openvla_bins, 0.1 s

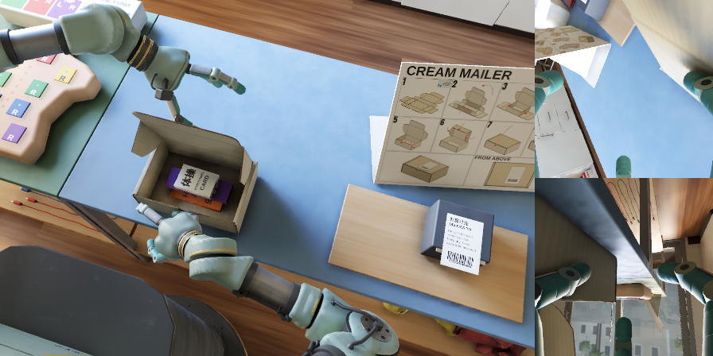R -234 97 886, -61 -18 78, -78 32 -54, 73, tips 0 -44 146, 39 22 146, -38 22 147. L -99 -153 822, 75 42 51, -51 86 3, 126, tips 0 71 147, 62 -36 147, -62 -36 147. Base. Camera 921, 1 -40 -92

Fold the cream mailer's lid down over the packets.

128 128 128 128 128 128 132 128 128 128 128 128 128 128 128 128 125 134 134 117 122 122 229 128 128 128 128 128 128 128 128 128 128 128 128
